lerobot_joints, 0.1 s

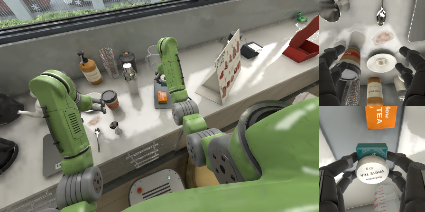R joints 5 25 35 62 118 147 44, 634 -259 84, 16 -6 -98, 34 94 0, 45, tips 18 -30 146, 18 31 146, -18 31 146, -18 -30 145. L joints -3 -23 87 69 109 160 19, 500 175 148, 27 -1 -96, 6 100 1, 100, tips 18 59 147, 18 -58 147, -18 -58 147, -18 58 147. Torso joints 619. Base. Head -20 56. Camera 101 -25 654, 52 -19 -83, -34 -94 0
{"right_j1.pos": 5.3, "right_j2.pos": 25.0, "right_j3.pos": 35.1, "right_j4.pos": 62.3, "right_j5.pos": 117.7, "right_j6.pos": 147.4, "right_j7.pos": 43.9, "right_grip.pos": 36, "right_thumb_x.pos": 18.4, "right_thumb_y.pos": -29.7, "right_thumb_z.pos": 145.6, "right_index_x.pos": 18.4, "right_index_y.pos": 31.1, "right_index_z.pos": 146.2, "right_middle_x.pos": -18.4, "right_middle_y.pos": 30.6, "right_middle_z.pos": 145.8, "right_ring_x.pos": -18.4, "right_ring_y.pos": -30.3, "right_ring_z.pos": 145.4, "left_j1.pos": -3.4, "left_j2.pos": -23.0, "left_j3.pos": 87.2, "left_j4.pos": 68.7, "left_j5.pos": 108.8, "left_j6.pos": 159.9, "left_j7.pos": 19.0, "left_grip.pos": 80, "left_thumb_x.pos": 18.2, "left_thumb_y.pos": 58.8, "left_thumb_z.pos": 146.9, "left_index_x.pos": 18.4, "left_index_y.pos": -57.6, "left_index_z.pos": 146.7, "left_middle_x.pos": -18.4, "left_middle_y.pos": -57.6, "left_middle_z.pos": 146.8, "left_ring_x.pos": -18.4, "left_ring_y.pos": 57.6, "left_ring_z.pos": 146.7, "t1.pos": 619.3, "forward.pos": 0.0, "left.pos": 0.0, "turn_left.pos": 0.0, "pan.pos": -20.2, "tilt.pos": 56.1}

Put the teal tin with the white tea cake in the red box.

{"right_j1.pos": 8.2, "right_j2.pos": 15.2, "right_j3.pos": 44.6, "right_j4.pos": 65.0, "right_j5.pos": 112.6, "right_j6.pos": 154.1, "right_j7.pos": 35.0, "right_grip.pos": 24, "right_thumb_x.pos": 18.4, "right_thumb_y.pos": 4.5, "right_thumb_z.pos": 130.0, "right_index_x.pos": 18.4, "right_index_y.pos": -19.1, "right_index_z.pos": 119.1, "right_middle_x.pos": -18.4, "right_middle_y.pos": -17.5, "right_middle_z.pos": 120.7, "right_ring_x.pos": -18.4, "right_ring_y.pos": 16.7, "right_ring_z.pos": 121.4, "left_j1.pos": -10.4, "left_j2.pos": -19.4, "left_j3.pos": 87.6, "left_j4.pos": 64.0, "left_j5.pos": 105.8, "left_j6.pos": 162.3, "left_j7.pos": 22.0, "left_grip.pos": 68, "left_thumb_x.pos": 18.2, "left_thumb_y.pos": 53.8, "left_thumb_z.pos": 146.9, "left_index_x.pos": 18.4, "left_index_y.pos": -45.6, "left_index_z.pos": 146.7, "left_middle_x.pos": -18.4, "left_middle_y.pos": -46.6, "left_middle_z.pos": 146.8, "left_ring_x.pos": -18.4, "left_ring_y.pos": 45.6, "left_ring_z.pos": 146.7, "t1.pos": 619.3, "forward.pos": 0.0, "left.pos": 0.0, "turn_left.pos": 0.0, "pan.pos": -20.2, "tilt.pos": 56.1}
